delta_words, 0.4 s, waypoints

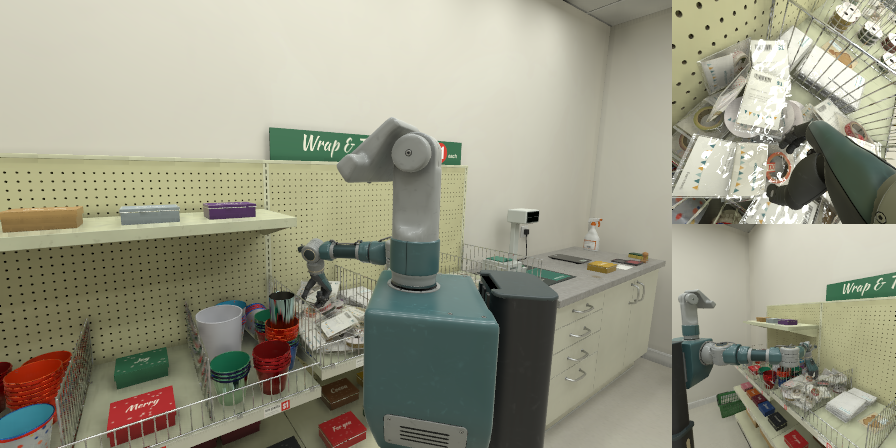R -96 474 1190, -43 90 -10, 72 41 56, 54, tips 15 12 124, 23 81 125, 6 81 125, -10 41 66, -21 39 60. Camera 616, 0 14 99, 100 0 0

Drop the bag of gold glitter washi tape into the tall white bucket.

R right 1 up 6 near 2 tipaway 10 ccw 21 tipright 7 open 1t500500500i500500500m500501500r500500499l500500500
